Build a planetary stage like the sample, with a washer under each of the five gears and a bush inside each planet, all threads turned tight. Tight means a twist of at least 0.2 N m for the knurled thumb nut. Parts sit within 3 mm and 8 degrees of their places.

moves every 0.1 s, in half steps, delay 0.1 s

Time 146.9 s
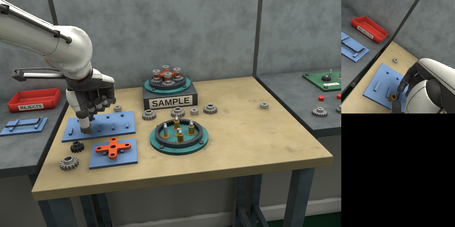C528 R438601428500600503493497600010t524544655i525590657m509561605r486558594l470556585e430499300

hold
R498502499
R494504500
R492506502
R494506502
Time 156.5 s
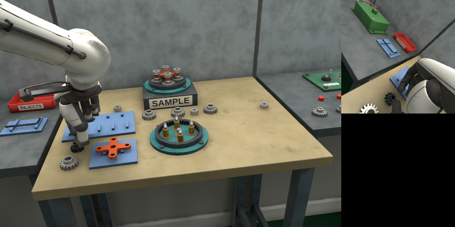C528 R434602412499600504448496586010t524545655i525589657m509562605r486557593l470556584e430498294

hold
R499500498
R496502499
R493506498
R493508498
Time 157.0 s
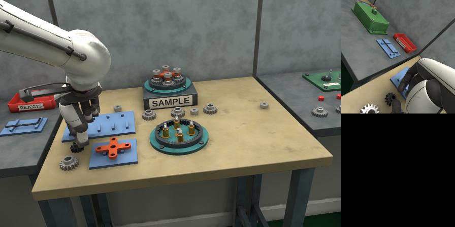C528 R433603412498600503448496586010t524545655i525589657m509562605r486557593l470556584e430498294

R496508499
R498508501
R500508500500498500500
R501506498
R501504498
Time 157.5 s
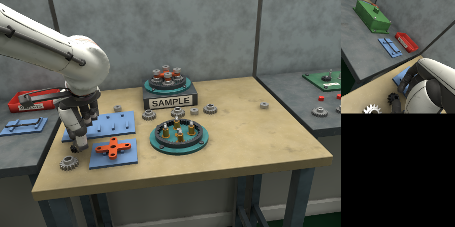C528 R433605412499600503448496585010t524545655i525589657m509562605r486557593l470556584e430498295

hold
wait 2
Rt500504500i501495500
Rt500505500
Ri501495500
Rt500503500i500495500
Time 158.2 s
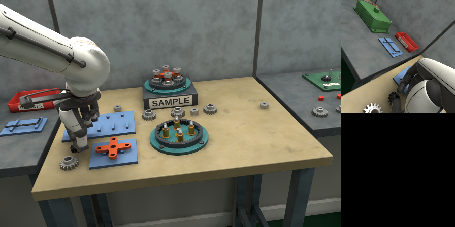C528 R433606412498600503448496585005t525548655i525586657m509562605r486557593l470556584e430498295

Rt500502500i500495500
Rt500503500i501495500
Rt500499499i500499499
Rt501503497i501496497m500500498r500500498l500500499
Rt501507496i501493496m500499495r500500496l500500496
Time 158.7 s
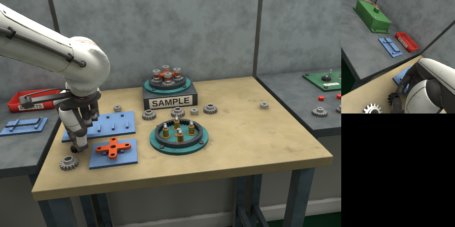C528 R433606412498600503448496585001t524550655i526581658m509562605r486557593l470556584e430498295

Rt501509496i501492496l501500496
R502490499m500500495r499500496l501501496
R508470500500498500500t501510496i502491496m500500495r499500496l501501496
R525454501500496500500r500500496
R558452507500492500500m500500496r500501496l500501497
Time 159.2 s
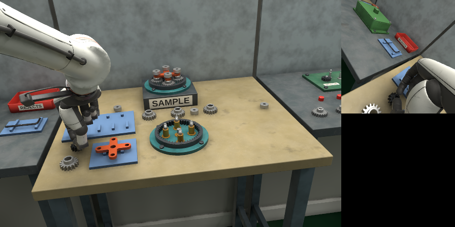C528 R433603412498600503447496585001t524549654i526581657m509562598r486557588l470557579e430498294

R584462512500488500500m500500496r500501496l500501497
R599474512500488500500
R603480513501488502500m500501496r500501496l500501497
R605484512498488501500
R605484512498486501500
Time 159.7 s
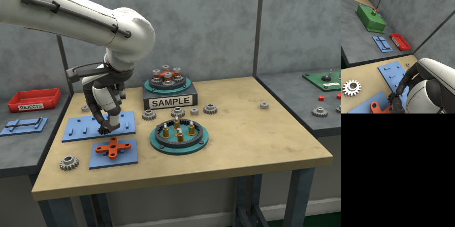C528 R455594415498600504439495579000t524550655i526581657m509562592r486558582l469558575e437500302

R601484514500486500500m500502498r499502499l500501499
R603484513500488500500
R605486512500488500500
R601494512499488498500
R597508513499488498500
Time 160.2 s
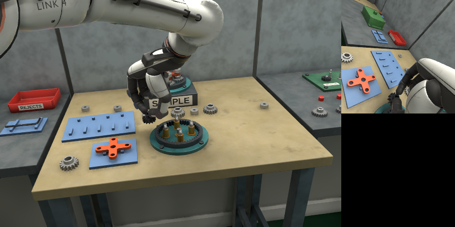C528 R484590419496600504429495571002t524550655i526581657m509564589r486560580l469560573e453508316

R577524510500490500500
R543540505
R508538500499498498500
R498520499
hold
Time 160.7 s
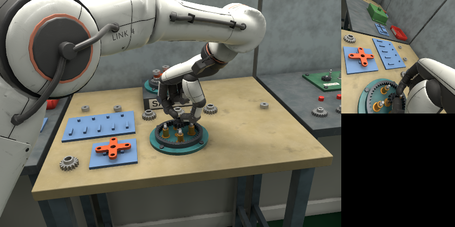C528 R501597421496600503424495565002t524550655i526581657m509564589r486560580l469560573e465518325

hold
hold
hold
hold
R495496497
hold
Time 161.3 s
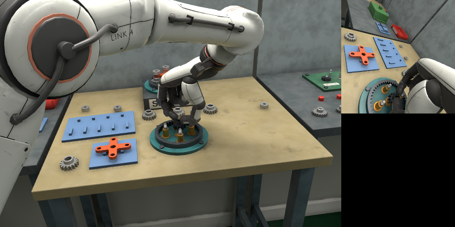C528 R500598421497600503424495565002t524550655i526581657m509564589r486560580l469560573e464518324

hold
hold
R499498498498504501500
R499498498495512504500
R498500499495516504500
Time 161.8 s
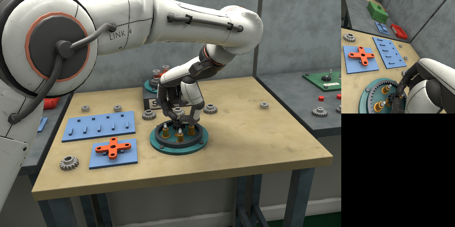C528 R500598421496600502426496567002t524550655i526581657m509564589r486560580l469560573e464518324

R498504499t502509496r500501499
R499508498
R499510496500500500500
R499510496
R499510498
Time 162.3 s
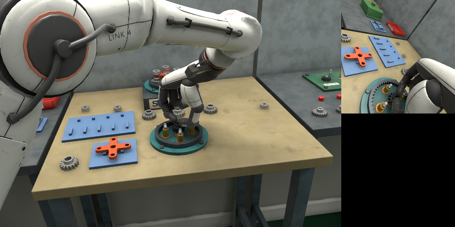C528 R500600421495600500430496572002t525550655i526581657m509564589r486561579l469560572e464518324

R499510498
R499508498
R498504499
R498502499
R499500498
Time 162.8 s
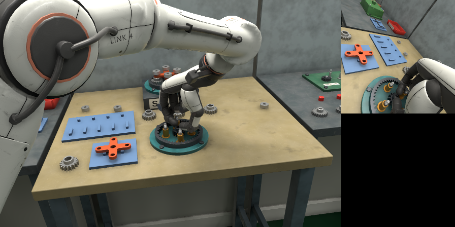C528 R500603421495600500430496572002t525550655i526581657m509564589r486561579l469560572e464518324

hold
hold
Rt502507497i501492496
Rt500503499i500497499
Rt500499500i500501500
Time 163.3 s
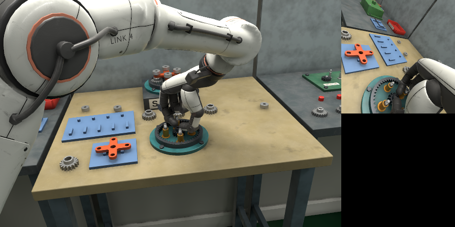C528 R500603421495600500430496572002t525549655i526581657m509564589r486561579l469560572e464518324

hold
Rt500498500i500503500
Rt499495500i499506500m500499504r500499502l500499502
Rt500493500i499509500m500499508r500496505l501497507
Rt500495500m500499508r500497509l501498505
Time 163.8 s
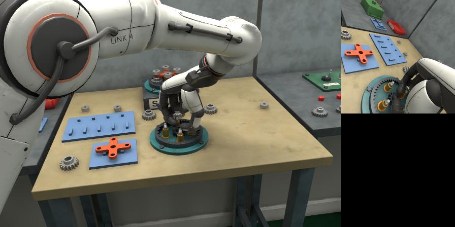C528 R500603421495600500430496572007t525546655i526586657m509563591r486560581l468559574e464518325

Rt500498500i499503499m500500509r500499505l501498507
Rm499499508r500500503l501499506
R498496499m499499507r500500503l501498504
R496476501l500500502
R491454507m500500502r500500503l501500502
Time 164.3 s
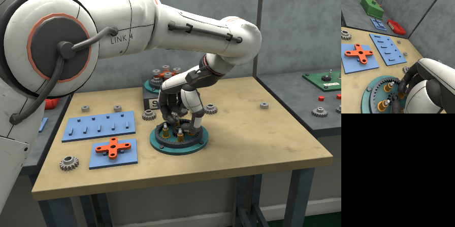C528 R500602421495600500430496572013t525543655i525591656m509562604r486557589l470555583e464518325

R474452534r500500503
R454470565501498498500r500500503
R439490585501496498500r500500503
R436498590503496497500
R439510587505498496500r500500501
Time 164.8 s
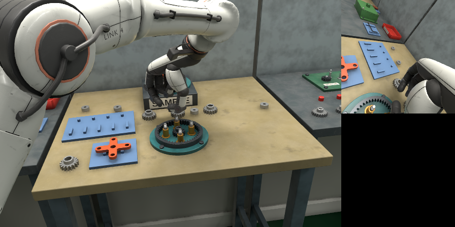C528 R489594436496600500429497570012t525543655i525591656m509562605r486557594l470556585e462521330

R443518580505498496500
R459530555
R477538531
R492526510
R498510501504500499500
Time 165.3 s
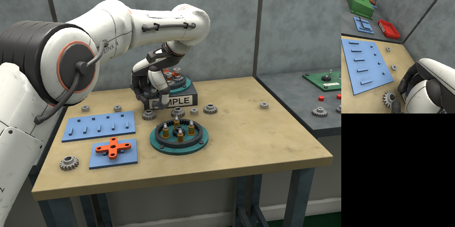C528 R479602452498600502428497569012t525543655i525591656m509562605r486557594l470556585e459529341

hold
hold
hold
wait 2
R501500498
hold
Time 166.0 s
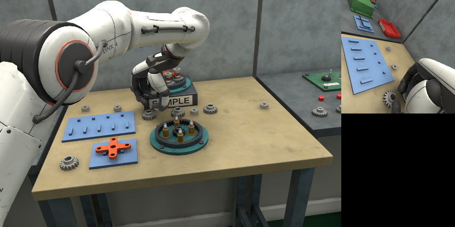C528 R479602452498600503428497569012t525543655i525591656m509562605r486557594l470556585e459528341

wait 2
R498498499
R493502498
R491506496
R491506496
R495506497
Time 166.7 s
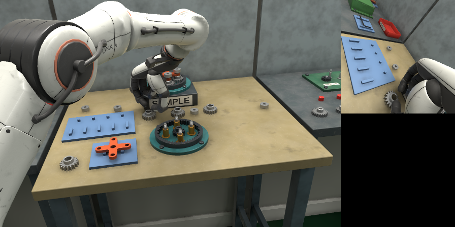C528 R478603452498600503428497569012t525543655i525591656m509562605r486557594l470556585e458528340

R498508499
R499508498
R499506498
hold
hold
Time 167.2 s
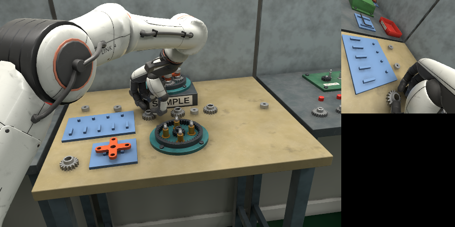C528 R478606452498600503428497569012t525543655i525591656m509562605r486557594l470556585e458528341

hold
Rt500505500i501495500
hold
Ri500495500
Rt500502500i500495500
Rt499502500i500495500
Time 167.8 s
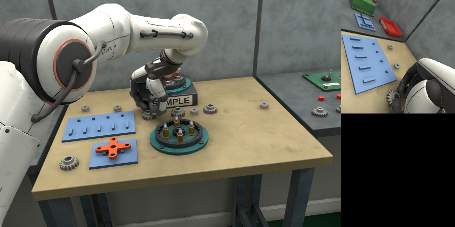C528 R478606452498600503428497569005t525548655i525586657m509562605r486557594l470556585e458528341

Rt500502500i500499500
Rt500501498i500498498r500500499l500500499
Rt501504497i501494497m500500496r500500496l500500497
Rt501507496i502491495l501500496
Rm500500495r500500496l501501496
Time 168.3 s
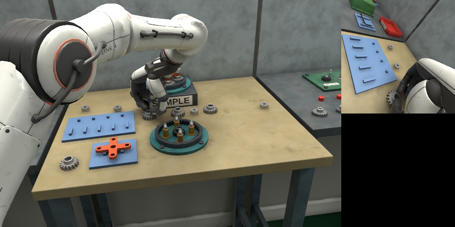C528 R478606452498600503428497569005t525547655i525584657m509562602r486557591l470556582e458528341

R500486494500502500500t501510496i502491496m500500495r500500496l501501496
R505468486500508500500r500500496
R514454467501516502500m500500496r500501496l500501497
R523452442501526502500t501509496m500500496r500501496l500501497
R532454421500532500500
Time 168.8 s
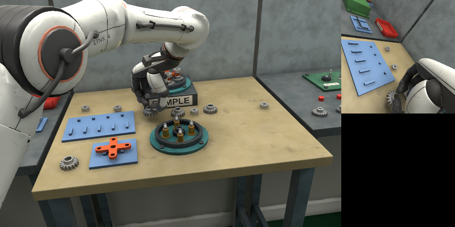C528 R480599447498600503434496575005t525547655i526585657m509562596r486558585l470557577e457523336

R535460416498532501500m500500496r499501496l500501497
R535468416499532502500m500500496l500501497
R535474416498532501500
R530484427498528501500m500502498r500502498l500501498
R519502449498520501500
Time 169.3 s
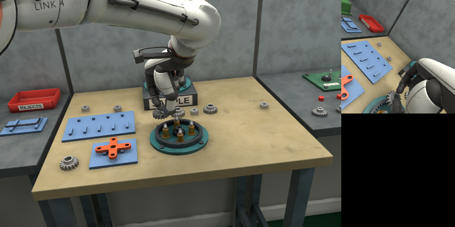C528 R490590423497600505463495593005t525547655i526585657m509562590r486559581l469559573e449505311

R511510472498512501500
R503504489
R499498498498500499500
hold
R499498498
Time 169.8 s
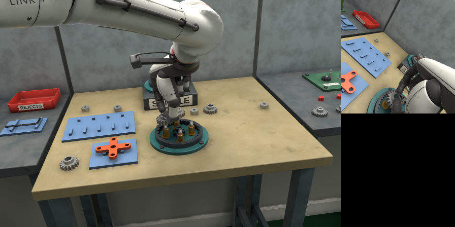C528 R492592420497600504468495595006t525547655i526585657m509564590r486560580l469560572e448504308

R499498498501502498500
R499500496507508494500
R497502497509508493500
R497504497
R499508498
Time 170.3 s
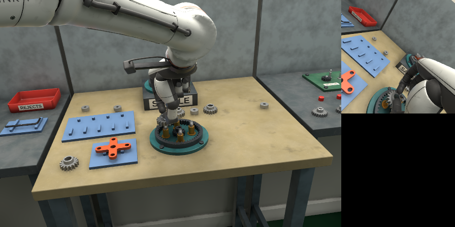C528 R492593420501600508472493596006t525547655i526585657m509564590r486560580l469560572e445502306

R499510498
R499510498
R499508498
R499508498
R499508498
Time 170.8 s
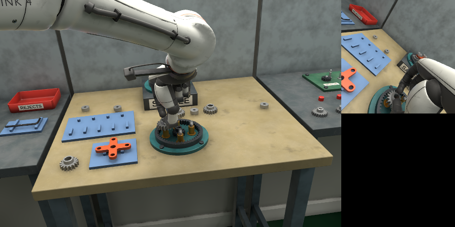C528 R492596420501600508472493596006t525547655i526585657m509564590r486560580l469560572e446503306

R498510499
R498510499
R499510498
R499508498
R499508498
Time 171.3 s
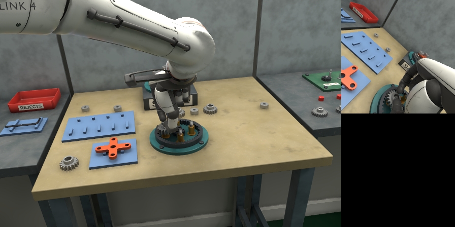C528 R492599419501600508472493596006t525547655i526585657m509564590r486560580l469560572e446503307

R499510498t502509496m500500499r499501499
R499510498
R499508498
R500506500
R500504500
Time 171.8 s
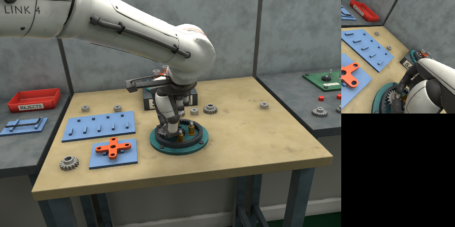C528 R492602419501600508472493596006t525547655i526584657m509564589r485561579l469560572e447504308

hold
R498498499
hold
hold
Rt502508497i501491496
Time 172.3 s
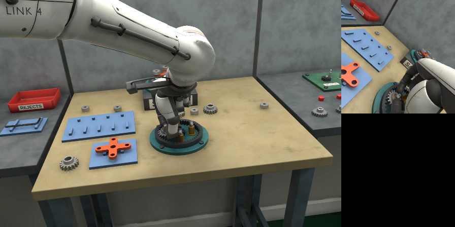C528 R492603420501600508472493596006t525547655i526584657m509564589r485561579l469560572e447504308

Rt501504499i500496498
Rt500499500i500501500
hold
Rt500498500i500502500
R499500498t500497500i500505500m500499502r500499501l500499501
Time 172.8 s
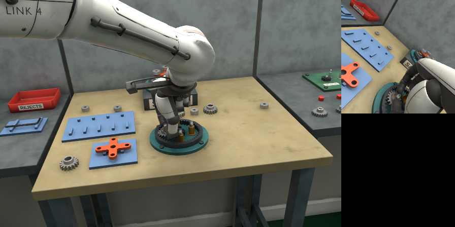C528 R492603420501600508472493596007t525546655i526585657m509564589r485561579l469560572e447504308

Rt500496500i499505500m500499508r500500505l501498505
Rm500499508r500498505l500498504
Rt500499500m500500509r500498510l501498507
Ri499501499m500500508r500499506l500500505
Rm500499507r500500505l500501504
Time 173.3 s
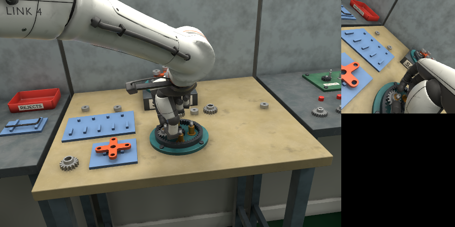C528 R492603420501600508472493596013t525543655i525590657m509562600r486558589l469557580e447504308

R493484496m500499505r500500503l501500502
R483466490r500500503l501500502
R457466481i500499500
R426478466498500501500r500499502l501499502
R408490459
